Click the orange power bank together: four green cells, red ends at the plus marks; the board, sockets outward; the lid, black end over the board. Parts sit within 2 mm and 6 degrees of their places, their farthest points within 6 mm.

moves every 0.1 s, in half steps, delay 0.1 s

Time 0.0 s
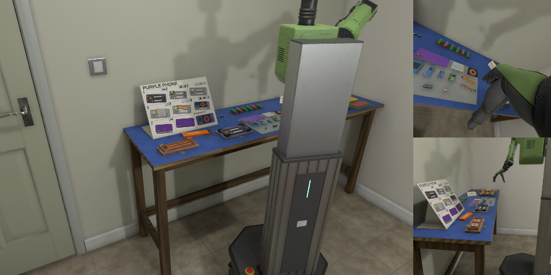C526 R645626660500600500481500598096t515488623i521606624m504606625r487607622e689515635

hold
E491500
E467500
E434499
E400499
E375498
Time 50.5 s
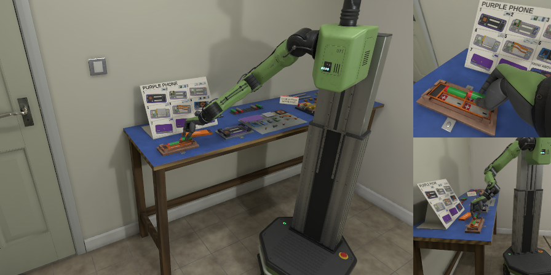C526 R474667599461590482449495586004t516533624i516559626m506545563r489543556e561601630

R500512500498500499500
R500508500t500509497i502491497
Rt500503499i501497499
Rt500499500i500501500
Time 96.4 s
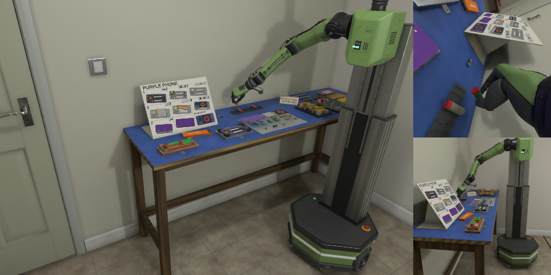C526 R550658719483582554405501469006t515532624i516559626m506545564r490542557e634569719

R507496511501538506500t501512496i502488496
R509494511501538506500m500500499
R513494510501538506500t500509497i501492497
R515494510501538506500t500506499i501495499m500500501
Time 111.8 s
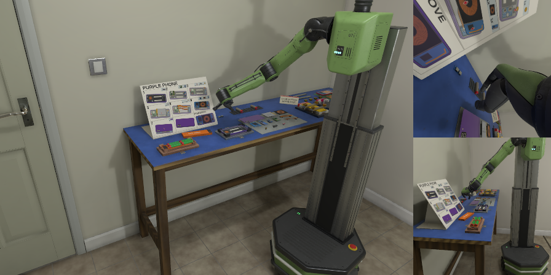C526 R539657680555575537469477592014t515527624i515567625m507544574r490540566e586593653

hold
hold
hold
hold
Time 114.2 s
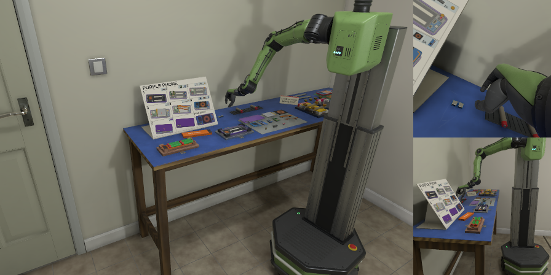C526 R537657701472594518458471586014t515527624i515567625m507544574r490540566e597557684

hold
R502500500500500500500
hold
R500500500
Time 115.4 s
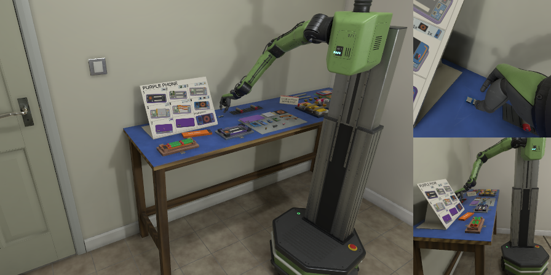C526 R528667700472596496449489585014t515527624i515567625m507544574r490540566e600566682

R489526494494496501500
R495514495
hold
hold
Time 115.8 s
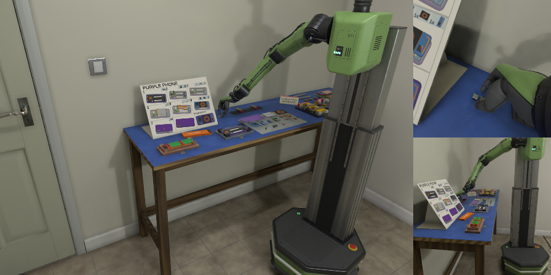C526 R526672699472596491447492584014t515527624i515567625m507544574r490540566e602574679

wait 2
R498504502500498500500
R498510502t500503500i500498500
R500514500t500504500
R500514500500500498500i500497500
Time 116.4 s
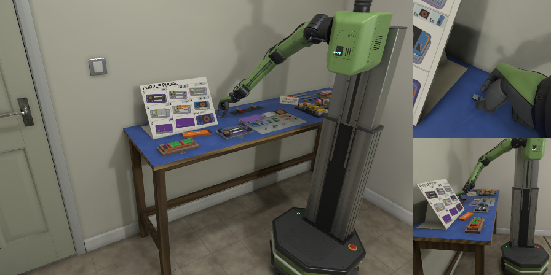C526 R526673699472596491446492584013t515527624i515567625m507544574r490540566e602575678

R500510498t500503500
R500506500t500503500i500497500
Rt500503500
R500502500t500503500i501497500
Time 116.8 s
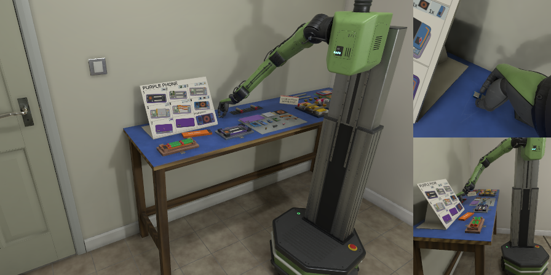C526 R526675699473596491446492584007t515532624i515564625m507544574r490540566e602578677

Rt500503500i501497500
Rt499503500
Rt500504500i500497500
hold
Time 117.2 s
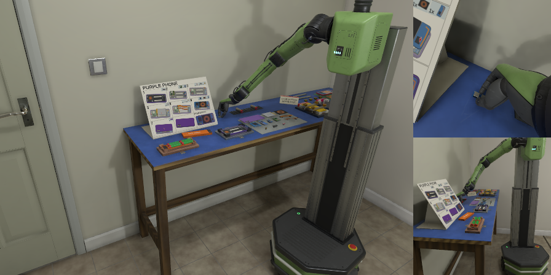C526 R526675699473596491446492584003t515535624i516561625m507544574r490540566e602578677

Rt500504500i500497500
Rt500502499i500499499
Rt500507498i501494498m500500498r500500498
Rt500511496i501490496m500500497r500500497
Rt500510497
R500498502t500509497i501492498m500500497r500500497
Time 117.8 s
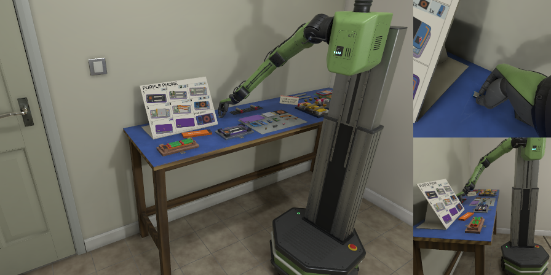C526 R526675699473596491446492584000t516537624i516559625m507544573r490540564e602578677

R500494500t500506498i501495499m500500497r500500497
R498488500500500500500m500500497
R498480500500500502500t500502499i500497499m500500497r500501497
R500472500t500502499m500500497r500501499
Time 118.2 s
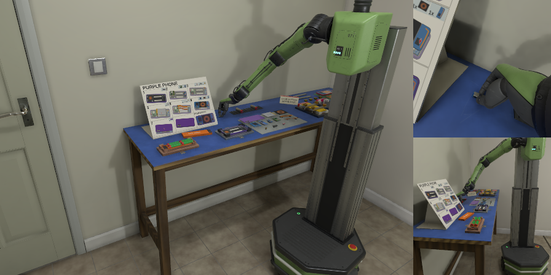C526 R526674699473596491446492584000t515538624i516558625m507544569r490540561e602576677

R502468500m500500499
R500470500t500501500
R500476498
Rr500500501
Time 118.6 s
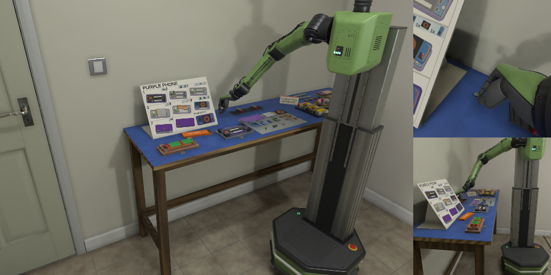C526 R526668699472595491446492584000t515539623i516556624m507544567r490541560e600567681

Rm500500501
R502500500
hold
R500496500
R500484502500500500500i500499500
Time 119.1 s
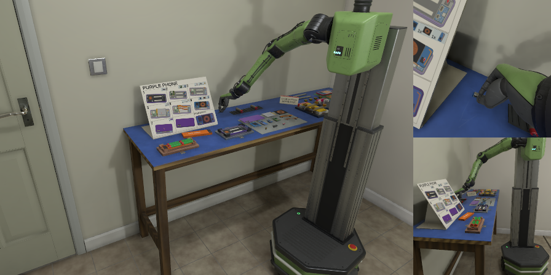C526 R526667699472595491446492584000t515539623i516557624m507544568r490541560e600566682

R499470504
R499460504502502500500
R502460500502506500500t500501500
R510468500506512503500
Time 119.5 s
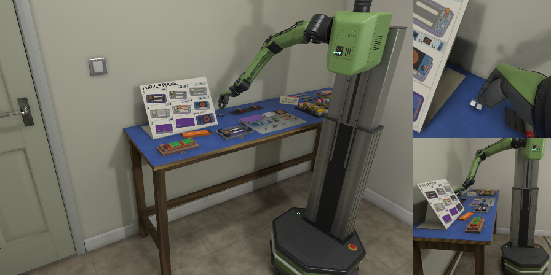C526 R526660700471595492447491584000t515540623i516556624m507544568r490541560e594556683

R520478501511518508500t500501501i500499501m499499506r500499506
R530486505516524511500
R537492506518528511500t500502501i500498501
R546496506518530511500t500503500i501496500
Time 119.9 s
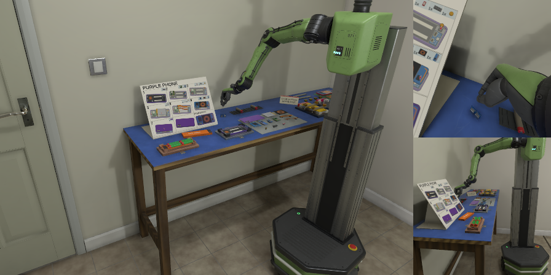C526 R529656701466594502457483589000t515541624i516555625m506543573r490540565e593553684

R546496502519530509500t500501500
R531498499511520504500t500506498i501493498m500500499r500500498
R510500500506508501500m500500497r500500497
Rt500505498i500495498r500500497
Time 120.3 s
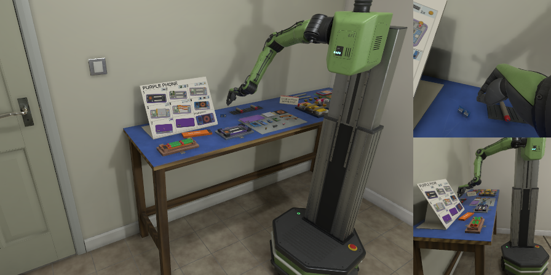C526 R537655702463591520476470592000t515541624i517553626m506543574r490540566e599559684

R500500500500500500500m500500497r500500497
Rm500500497
Rr500501498
hold
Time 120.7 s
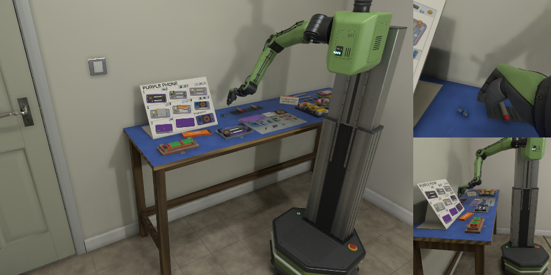C526 R537655702463591520477470592000t515542624i516553625m506543569r490540562e599560684

Rr500501499
Ri501496499
hold
Ri501496499
Rt500504499
hold
Ri500496499
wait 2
R497508495495502503500
R491518490486506508500
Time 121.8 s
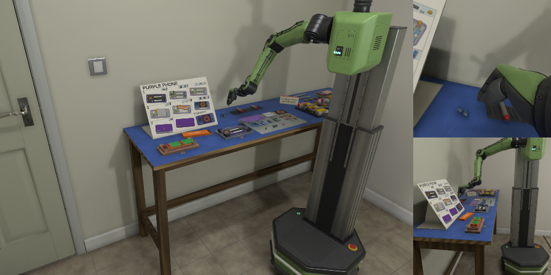C526 R537655702463591520477470592000t515542624i516553626m506543569r490541561e599560684

R486530485480510511500
R481536481475512514500
R481540479476512512500
R483540481480510511500
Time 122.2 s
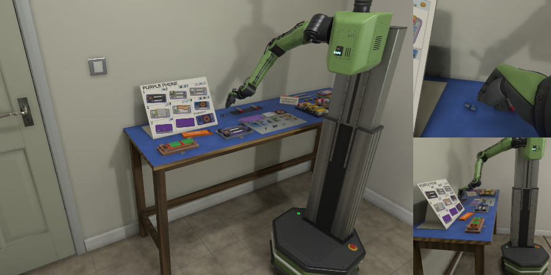C526 R533662699456590510485482597000t515542624i516553626m506543569r490541561e603569682

R488538486485508506500
R491536490489506502500i501497498
R497530495494502499500t500504498
R498522500498502498500i501497499
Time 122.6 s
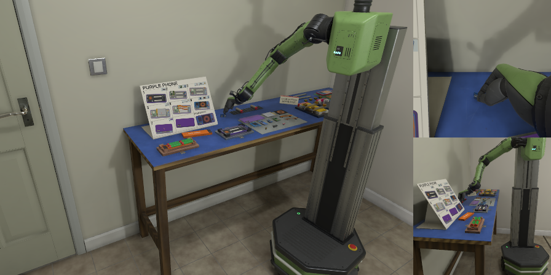C526 R531669696454589504491491599000t515542624i516553626m506543569r490541561e604576679

R499512504500500498500
R499504506t501503499
R501500508
R500498510
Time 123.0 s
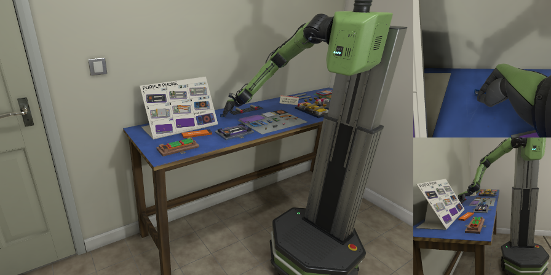C526 R531672696455589503491492599000t515542624i517554626m506543569r490541561e605579677

R500498510t500503499
R500500510
R498500510
R498500510
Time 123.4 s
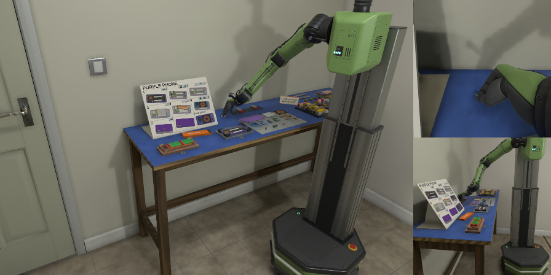C526 R531672699455589503491492599000t515542624i517553626m506543569r490541561e605579677

R498498510
R501498508
R499498508t500500499i500500499r500500501
R499496506500500502500t500492500i499508500m500500503r500499503
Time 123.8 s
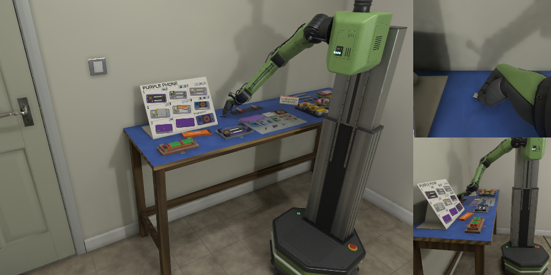C526 R531672701455589503491492599000t515542624i517553626m506543569r490541561e605578677

R497494506t500485500i498514500m500500505r500499505
R499494506t500486501i498514501m500500502
Ri499509500m500500502
Rm500500502
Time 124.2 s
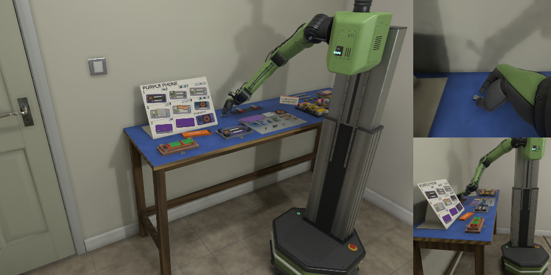C526 R530671702454589503491492599012t515528624i515566626m506543572r490540566e604577677

Rt500499500
hold
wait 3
R498510500
R498518502500500498500t500503500i500497500
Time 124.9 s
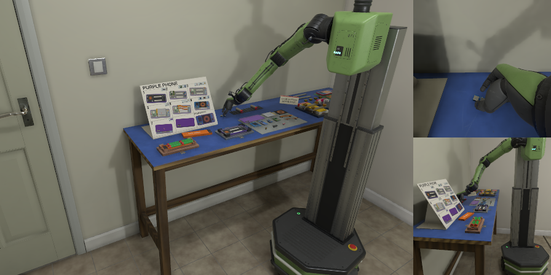C526 R530671702454589503491492599014t515527624i515568626m506543574r490540566e604577677

R500520502501500496500t500504500
R500514500t500504500i500497500
R500510498500500498500t500504500i500496500
R500506500t500503500
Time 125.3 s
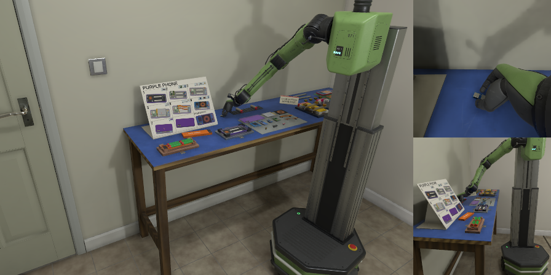C526 R530675702456590503491492599009t515531624i516565626m506543574r490540566e604582675

Rt500503500i500496500
Rt499503500i500496500
Rt498503500i500496500
Rt498504500i500496500
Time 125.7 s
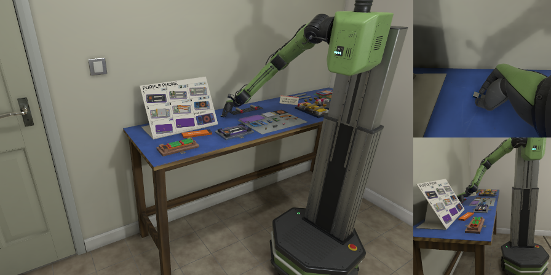C526 R530675702456590503491493599005t516533624i516561626m506543574r490540566e604582674

Ri501496500
Rt499505500i501496500
Rt498502499i500498499
Rt499505498i501494498m500500499r500500499
Rt499510497i501489496m500500497r500500497
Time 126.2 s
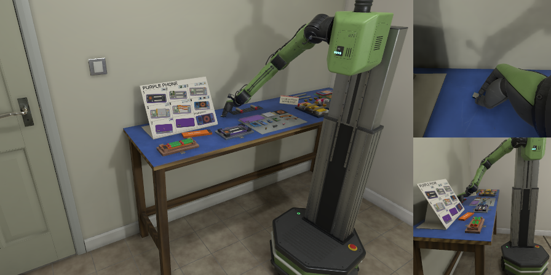C526 R530675702456590503491493599001t517535625i516558626m506543574r490540566e604582674

Rt499512496i502488496
Rt499510497i501490497m500500497r500500497
R498504502t499508498i501493498m500500497r500500497
R498506502t499506498i501494498m500500497
Rt499505498i501495498m500500497r500500497
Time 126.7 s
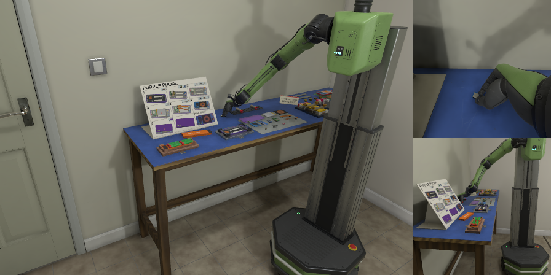C526 R530675702456590503491492599000t517535624i516557626m506544570r490541561e604582674

Rt499504499i501496499m500500497r500501498
hold
Rt498503499i500497499m500500499r500501500
Rm500500501r500500501
Rt498503499r500500502
Rt499505499i501496499
Rt499506498i501494498r499500500
Rt499507498i501493498m500500498r500500498
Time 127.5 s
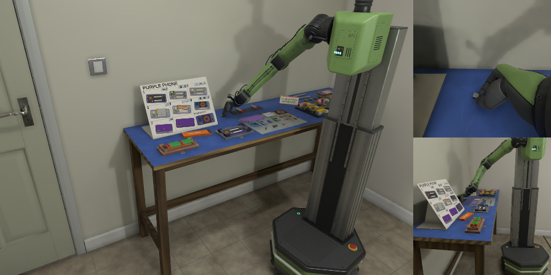C526 R530675702456590503491492599001t517535624i516557625m506544567r490541559e604582674

R498504502
R500502502m500500497r500501498
R500498502
R500494502500500502500
R500486502
R500478500499500504500t500505499i500496499
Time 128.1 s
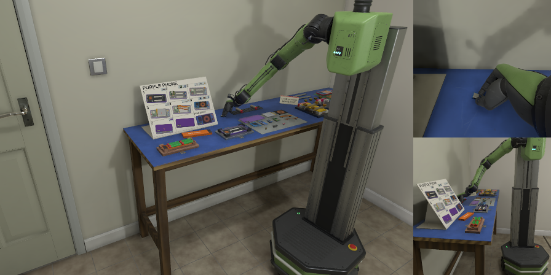C526 R530675702456590503491492599000t516535624i516557625m506544565r490542558e604581675

R500474498499500506500t501504499m500500501r500499501
R502472498499500506500m500500502
R500472500r500499502
R500478500499500504500m500500502
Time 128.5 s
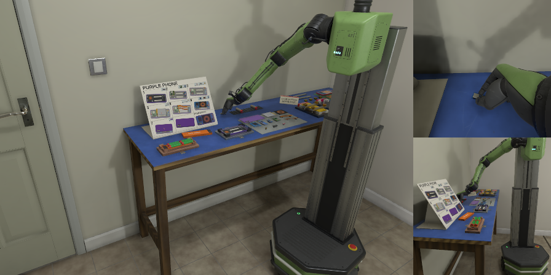C526 R530669702452588503491492599001t516535624i516557626m506544566r490541559e604574679

R500486500
R502494500500500500500
hold
hold
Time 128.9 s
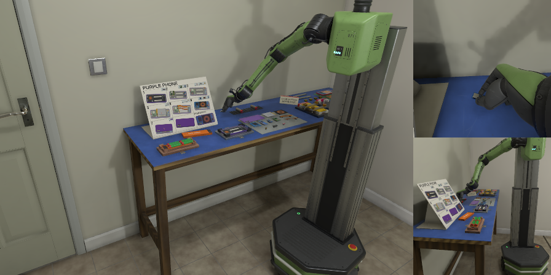C526 R530667702451587502491492599001t516535624i516557626m506544568r490541560e603572680

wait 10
R500488500502500500500
R498476498506498501500
R499464492512498500500
R503460482514498498500
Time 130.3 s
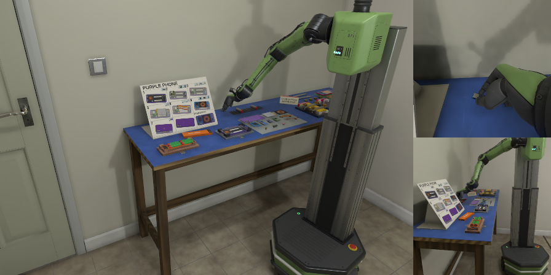C526 R530664702451587504490489599001t516535624i516557626m506544568r490541560e602569682

R508462463517500497500
R513466445517502497500
R522474429513504496500
R528478422507504495500
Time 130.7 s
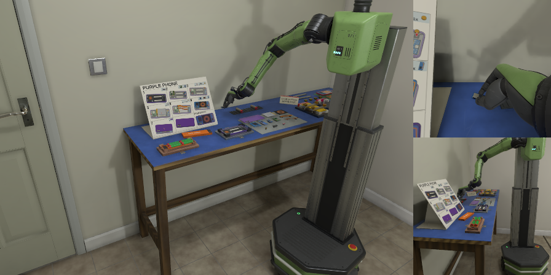C526 R532657696452587514490479597001t516535624i516557626m506544568r490541560e600566682

R529484426t502505499i501495498
R525488439501502496500i501494498m500500499
R514494464t501506499i501493498r500501499
R504498487t500504499i501496499
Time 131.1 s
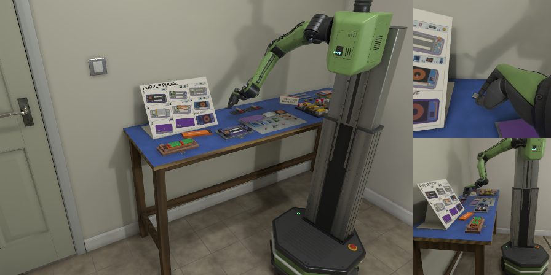C526 R537653682455588518492476597001t517535624i516557626m506544568r490541560e602568682

hold
Rm500500501r500499501
Rt500505499
hold
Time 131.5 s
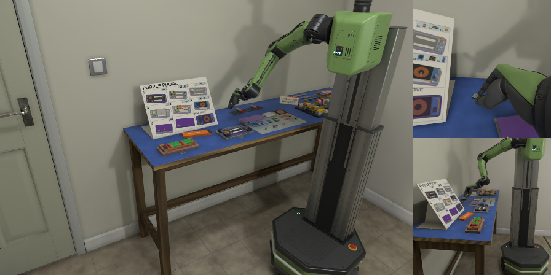C526 R538653680456588518492476597001t517535624i516557626m506544567r490542559e602568682

B501500500
B504500500
B508500500
B512500500
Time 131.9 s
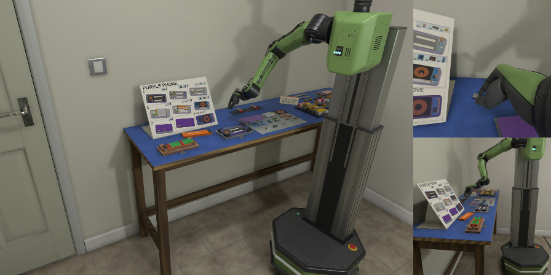C526 R537653680456588518492477597000t517535625i516557626m506544568r490541560e601568681

B517500499
B521500499
B526500499
B530500499
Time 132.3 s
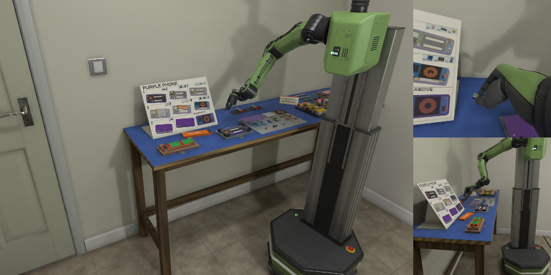C526 R533653676456588518492477597000t517535625i516557626m506544568r490541560e597568678

B534500499
B537500499
B541500499
B545500499
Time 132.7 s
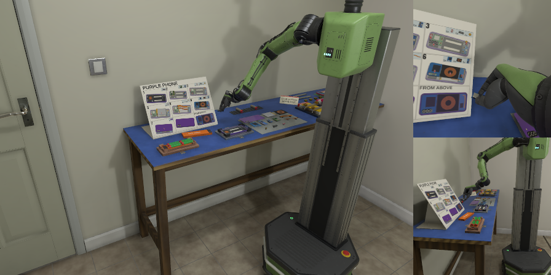C526 R522653668456588518492477597000t517535625i516557626m506544568r490541560e586568670

B549500498
B553500498
B556500498
B559500498
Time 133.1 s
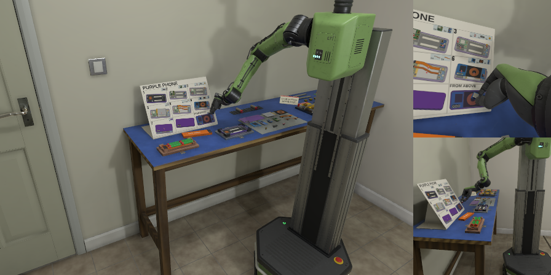C526 R507653657456588518493477597000t517535625i516557626m506544568r490541560e571568658

B561500497
B564500497
B567500497
B570500498
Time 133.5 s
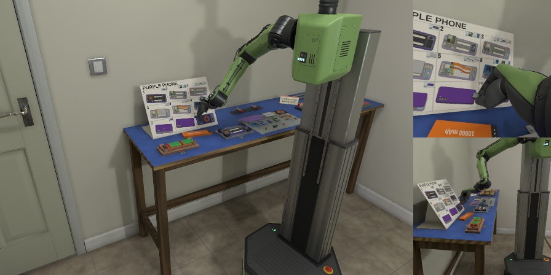C526 R488653642456588518493477597000t517535625i516557626m506544568r490541560e552568643

B571500497
B573500497
B575500497
B577500497
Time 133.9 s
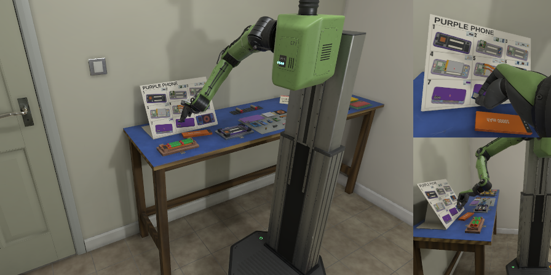C526 R465653625456588519494476597000t517535625i516557626m506544568r490541560e530568626

B578500497
B579500497
B579500497
B580500497
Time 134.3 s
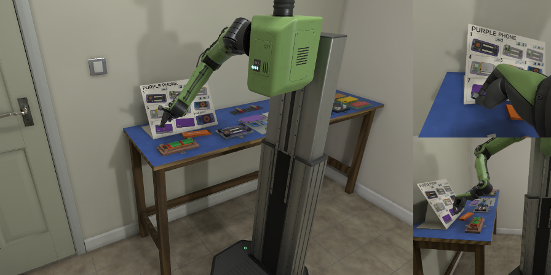C526 R437653605456588519495477597000t517535625i516557626m506544568r490541560e498568602

B580499497
B581499497
B580500498
B580500499
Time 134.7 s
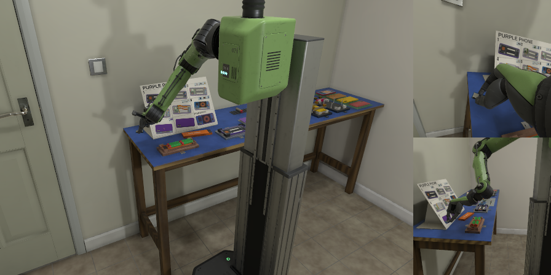C526 R412653587456588519496477597000t517535625i516557626m506544568r490541560e472568583

B579500497
B578499496
B577500497
B576500498
